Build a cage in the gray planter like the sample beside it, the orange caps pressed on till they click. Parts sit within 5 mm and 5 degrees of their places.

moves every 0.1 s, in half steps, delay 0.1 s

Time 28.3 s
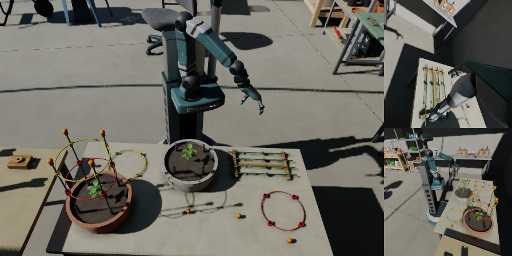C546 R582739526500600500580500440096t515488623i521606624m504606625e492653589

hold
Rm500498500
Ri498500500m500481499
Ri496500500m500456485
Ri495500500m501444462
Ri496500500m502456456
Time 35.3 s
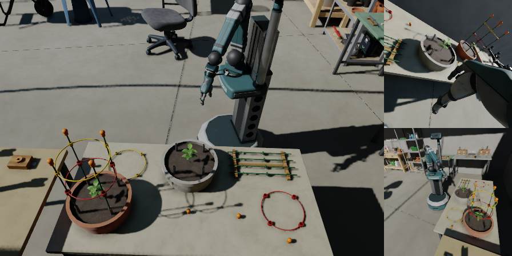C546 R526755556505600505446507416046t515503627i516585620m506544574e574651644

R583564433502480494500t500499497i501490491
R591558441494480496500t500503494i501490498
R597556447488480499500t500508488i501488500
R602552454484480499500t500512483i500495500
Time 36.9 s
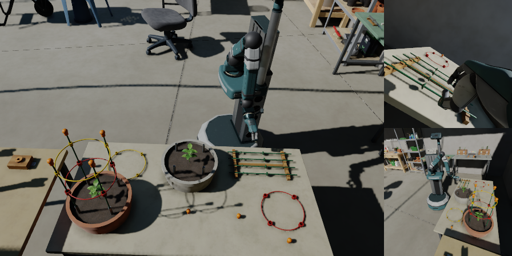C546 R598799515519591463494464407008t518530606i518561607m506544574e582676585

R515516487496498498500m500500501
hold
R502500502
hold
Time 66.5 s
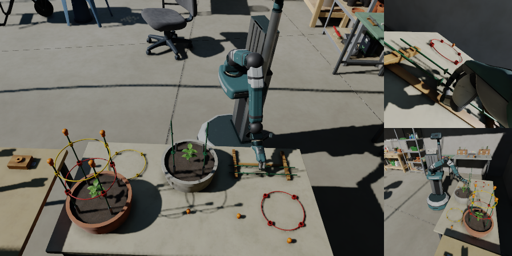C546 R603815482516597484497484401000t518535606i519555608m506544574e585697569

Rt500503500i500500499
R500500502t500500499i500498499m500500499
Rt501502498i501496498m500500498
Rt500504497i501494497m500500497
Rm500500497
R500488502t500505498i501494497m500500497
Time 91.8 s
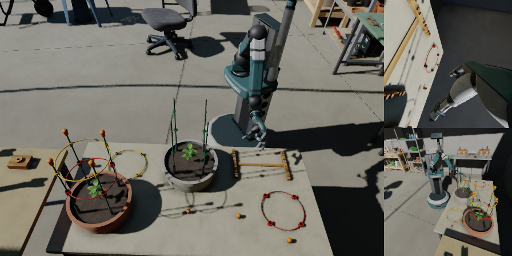C546 R589772492448552432576493436072t515488623i515605624m506543574e590669592

R494502500
hold
hold
hold
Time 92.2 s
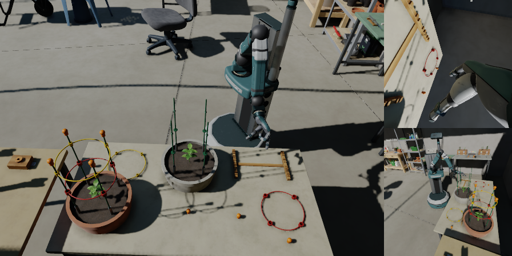C546 R591773493449552432577493437072t515488623i515605624m506543574e591669592

hold
R510516471506500496500t500514502i500489502
R521532441510502491500
R532544420513502489500t500513501i500488501
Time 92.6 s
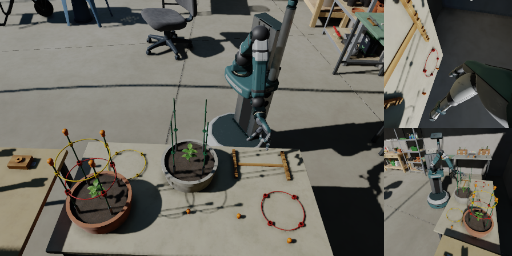C546 R592775489450555433577493436064t515492624i515599625m506543574e592670591

R538544416515502487500t500508500i500489499
R542542416515502487500t500503499i500490500
R541542414515502487500t500502498i500489500
R541544414515504487500t500508499i500487500
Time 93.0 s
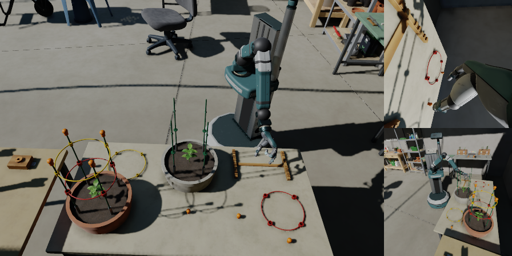C546 R599784472454565440575494434046t516504625i515586625m506543574e594681580

R541544414515504487500t500510500i500489500
R535548414515504489500t500511500i500489500
R530552416514506491500t500511500i500495500
R514556427510506493500t500509500i500496500
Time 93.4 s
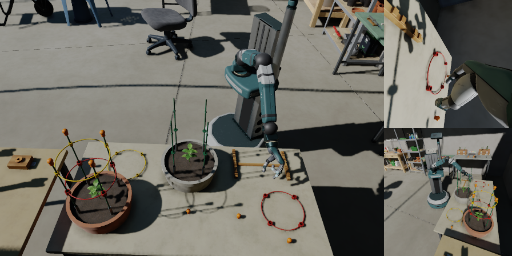C546 R606794454457575450573495431029t516514625i516572626m506543574e597698570

R503554444506506496500t500501500
R498534468t500501500i500494499m500500499
R499514488500502498500t500504500i500499500m500501500
Rt500504499i500497499
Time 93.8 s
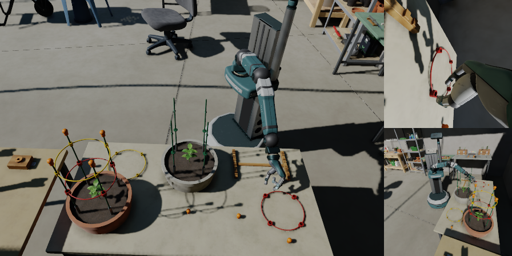C546 R607803445458579455570496429022t515519625i516568625m506543574e598716563

R500500500t500508499i500495499m500500498
Rt500502500i500501500m500500501
Rm500500501
hold
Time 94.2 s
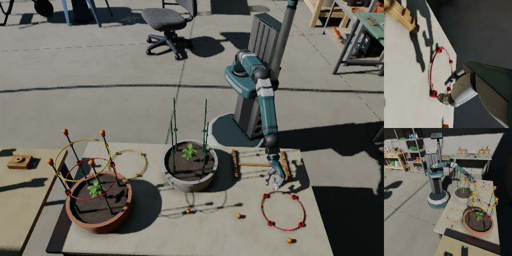C546 R607803445458579455570496429015t516525624i516566625m507544573e598716563

hold
R489518489
R481536477500502500500
R479544473500504500500
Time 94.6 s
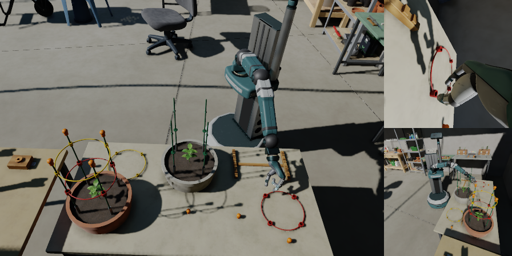C546 R606805443458579455570496428017t515524624i516569625m507544575e597718562

R481536479
R483528485
R487524487500502500500
R493514490
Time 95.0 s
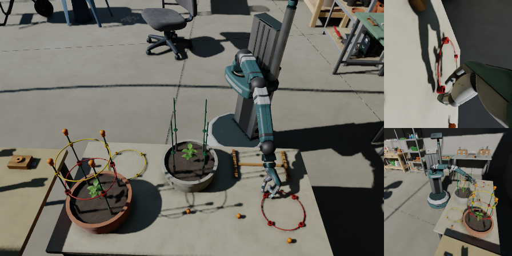C546 R602813439457579456568496427017t515524624i516569625m507544575e596730560

hold
hold
Rt500505500i500496500
hold
Rt500505500
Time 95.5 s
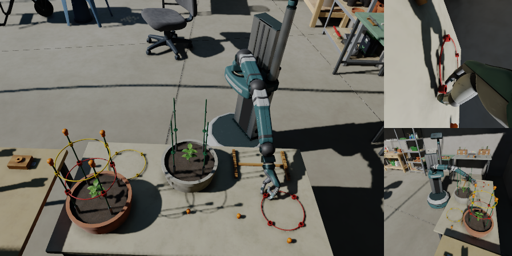C546 R601814438457579456568496427017t515525624i516568625m507544575e595734560

Rt500505500i500496500
Rt500504500i500496500
Rt500504500i500496500
Rt500502499i500498499
Rt500507498i500494498m500500498
Rt501512496i502489496m500500497
Rt501513496i502488496
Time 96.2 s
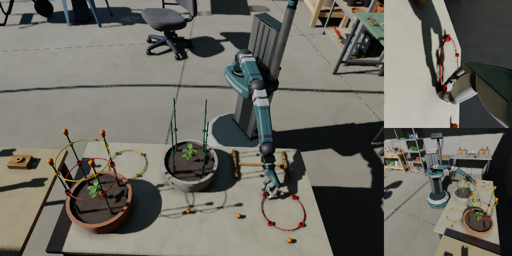C546 R601814438457579456568496427008t515531624i515563625m507544574e595734560

Rt501513496m500500497
R500496500m500500497
R500492500m500500497
R500482500498500500500m500500497
R500472502496502498500
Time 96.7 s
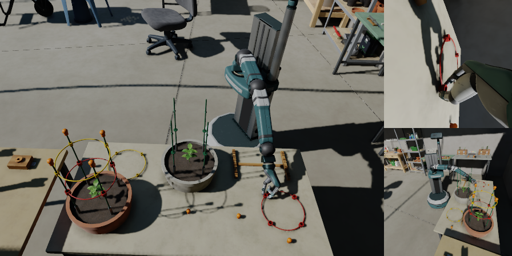C546 R601813438457579456568496427006t516532624i516562625m507544570e595733560

R498460502494504496500m500500497
R498454502494504494500
R500452500492506492500i501488496m500500497
R500454500491506490500
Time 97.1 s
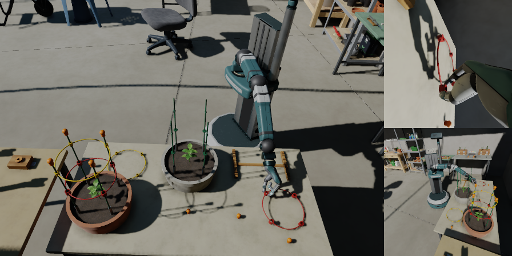C546 R601806438458578454567492426006t514532624i516563625m507544566e595726561

R500466500494504494500t504511497m500500497
R500478500496502496500
hold
R500494500
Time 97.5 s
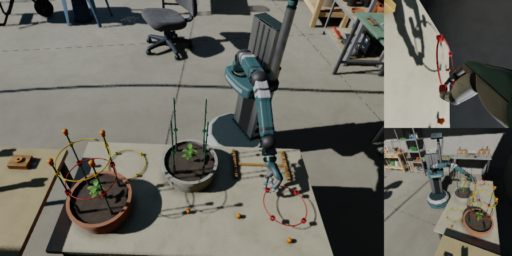C546 R601800438460578451564486424006t513532624i515563625m507544563e595719562

R500498502
hold
R502494502
R504460508t505511497m500501500
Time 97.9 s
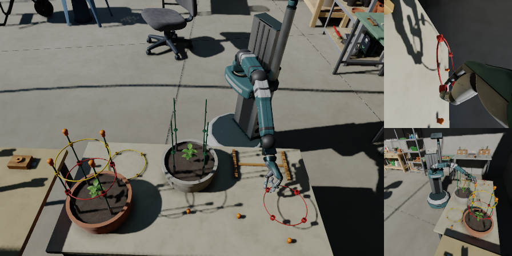C546 R601799438460578451564485424006t513532624i515563625m507544563e595719562

R511422519
R518398535498498498500
R525396549
R529400559500496498500
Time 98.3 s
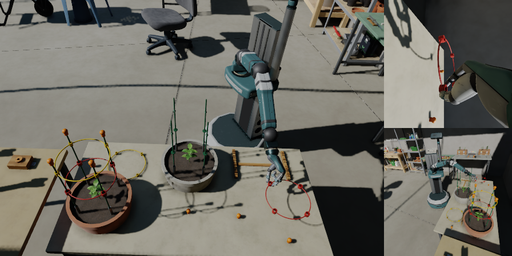C546 R603786442461578450564485425007t515532624i515563625m507545563e595706565

R531402564500496498500
R534406568500496498500
R536410570502494498500
R538412574502494498500
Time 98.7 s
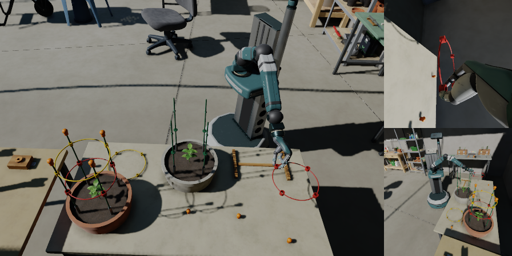C546 R609766454463578449566483427007t515532624i515563625m507545563e597686577

R536414574502494498500
R538414576500494496500
R538416576500494496500
R538416578500492498500
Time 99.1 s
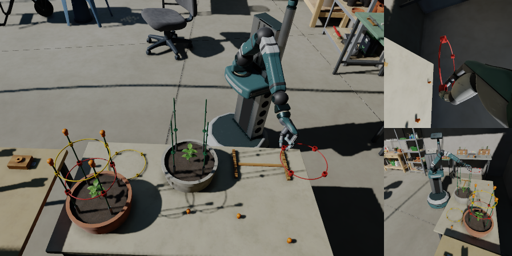C546 R617749469467578447569482430007t515532624i515563625m507545563e598670592

R540416578502492498500
R540416578502492498500
R540418578502492498500
R540418578500490498500
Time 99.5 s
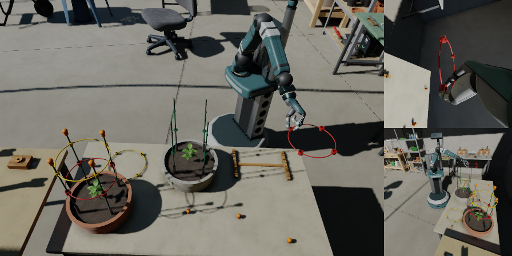C546 R625732485471579446573482434007t515532624i515563625m507545563e597660609

R540418578500490496500
R540416580502490496500
R540416578502490498500
R540416578502488498500
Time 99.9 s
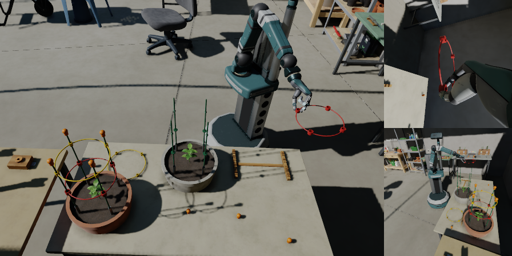C546 R633715501476579444577480439007t515532624i515563625m507545563e594654626

R542416578500488498500
R540414578500488496500
R540414578502488496500
R540414576502488498500
